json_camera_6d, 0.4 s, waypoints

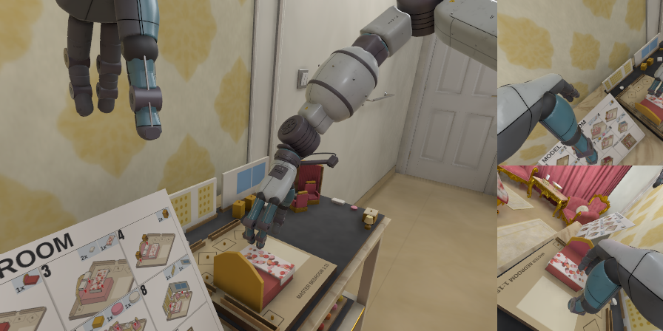R 44 157 724, -18 95 24, -52 11 -85, 69, tips 21 13 153, 30 103 154, 5 103 154. L -136 -60 325, -5 94 34, 65 29 -70, 119, tips 22 14 152, 30 -130 154, 6 -130 154. Base. Camera 1287, 5 -94 -34
{"right": {"position": [0.044, 0.157, 0.724], "rotation": [0.836, 0.277, -0.474, -0.518, 0.112, -0.848], "gripper": 0.069, "thumb": [0.021, 0.013, 0.153], "index": [0.030, 0.103, 0.154], "middle": [0.005, 0.103, 0.154]}, "left": {"position": [-0.136, -0.060, 0.325], "rotation": [0.757, -0.188, 0.626, 0.652, 0.285, -0.703], "gripper": 0.119, "thumb": [0.022, 0.014, 0.152], "index": [0.030, -0.130, 0.154], "middle": [0.006, -0.130, 0.154]}, "base": [0.000, 0.000, 0.000]}

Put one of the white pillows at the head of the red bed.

{"right": {"position": [0.044, 0.157, 0.724], "rotation": [0.836, 0.277, -0.474, -0.518, 0.112, -0.848], "gripper": 0.079, "thumb": [0.022, -0.011, 0.153], "index": [0.022, 0.128, 0.153], "middle": [0.008, 0.054, 0.100]}, "left": {"position": [-0.136, -0.060, 0.325], "rotation": [0.757, -0.188, 0.626, 0.652, 0.285, -0.703], "gripper": 0.119, "thumb": [0.022, 0.014, 0.152], "index": [0.030, -0.130, 0.154], "middle": [0.006, -0.130, 0.154]}, "base": [0.000, 0.000, 0.000]}
